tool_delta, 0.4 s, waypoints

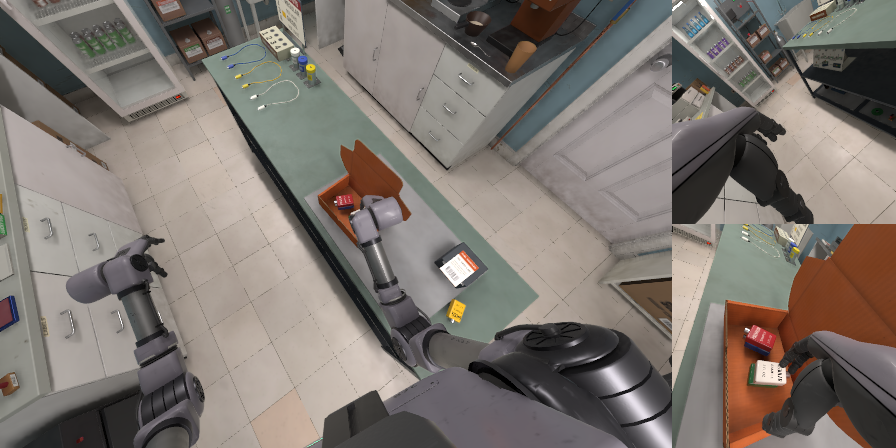R 104 742 312, -6 99 -15, 1 15 99, 66, tips 14 6 124, 24 87 125, 5 87 125, -11 40 66, -27 38 59. L -566 712 161, 0 100 0, 41 0 -91, 96, tips 15 12 123, 26 -105 124, 5 -106 125, -16 -106 122, -40 -102 103. Base. Camera 869, 0 93 36, 100 0 0

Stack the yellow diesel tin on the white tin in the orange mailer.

R390386506512505554501t500500500i500499500m500500500r500500499l500500500 L500500500500500500500 B500500500
